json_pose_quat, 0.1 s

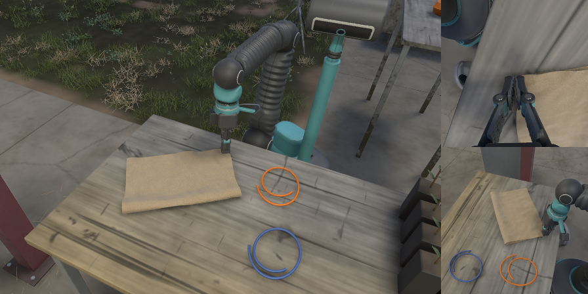R 341 117 17, 7 10 -99, 55 82 12, 3. Camera 823 641 662, -49 -56 -67, -77 64 3
{"arm": {"position": [0.341, 0.117, 0.017], "rotation": [0.019, 0.291, 0.955, 0.059], "gripper": 0.003}}

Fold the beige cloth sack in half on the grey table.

{"arm": {"position": [0.341, 0.116, 0.018], "gripper": 0.007}}
